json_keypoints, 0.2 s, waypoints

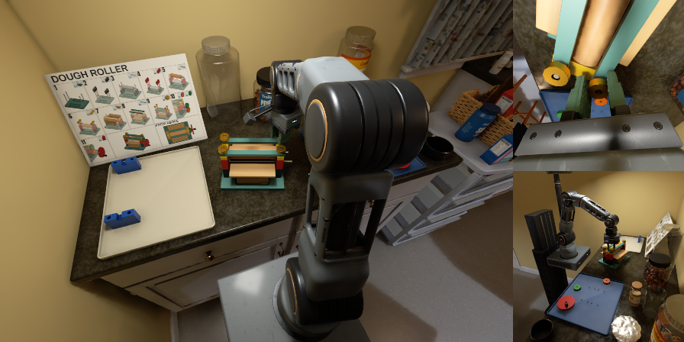R 468 -87 145, 0 0 -100, 96 28 0, 25. Base. Camera 12 142 602, 59 -20 -78, -32 -95 0
{"arm": {"points": [468.2, -87.4, 264.8, 446.3, -93.3, 144.8, 489.6, -80.9, 144.8]}, "base": [0.0, 0.0, 0.000]}

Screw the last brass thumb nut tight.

{"arm": {"points": [467.9, -87.5, 264.8, 457.9, -85.3, 144.8, 477.6, -88.9, 144.7]}, "base": [0.1, 0.0, 0.000]}
